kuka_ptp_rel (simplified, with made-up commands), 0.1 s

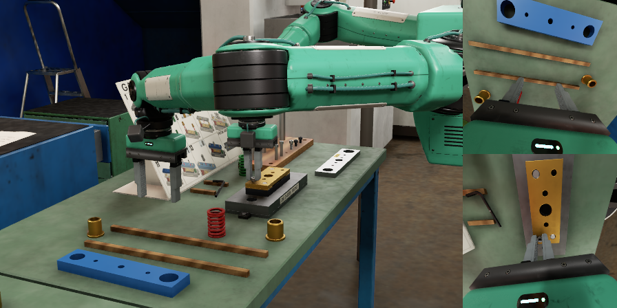R joints 100 7 -112 94 -81 69 -14, 528 58 76, -1 -1 -100, -99 -12 1, 10. L joints 100 59 -107 99 -87 80 -51, 595 371 121, 1 0 -100, 100 0 1, 68. Torso joints 649. Base. Camera -46 1349 513, 42 -87 -26, -90 -43 -3

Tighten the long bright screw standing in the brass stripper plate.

R: PTP_REL {A1 0.36, A2 -0.27, A3 -0.75, A4 -0.08, A5 0.51, A6 -0.87, A7 12.63}
R: GRIP(0.3)
L: PTP_REL {A1 -0.17, A2 0.00, A3 -0.07, A4 -0.03, A5 -0.10, A6 -0.21, A7 -0.01}
SET_torso({t1 2.0})
